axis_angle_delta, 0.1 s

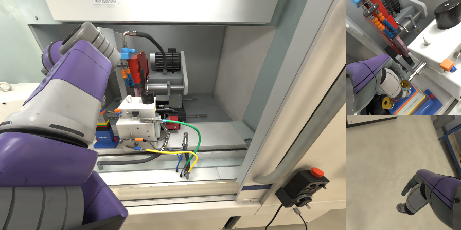R 60 -372 640, -48 4 -88, 68 -62 -39, 13, tips 14 27 125, 15 67 125, 6 44 74, -10 40 66. L 277 704 1181, -1 0 -100, -92 -40 1, 19, tips 16 -28 124, 24 -62 125, 6 -61 126, -11 -43 56. Base. Head 37 31. Camera 74 54 1458, 68 52 -52, 60 -80 0

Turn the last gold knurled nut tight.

right position: 0.0 0.0 0.0; thumb: 0.0 0.1 0.0; index: 0.0 0.0 0.0; middle: 0.0 0.0 0.0; ring: 0.0 0.0 0.0
left position: -0.1 0.1 0.0; rotation: 0.00 0.00 -1.00 19.5; gripper: 0.4; thumb: -0.2 -2.0 -0.6; index: -0.1 0.9 -0.3; middle: 0.0 1.0 -0.4; ring: 0.0 0.0 0.0
base: 0.0 0.0 0.0
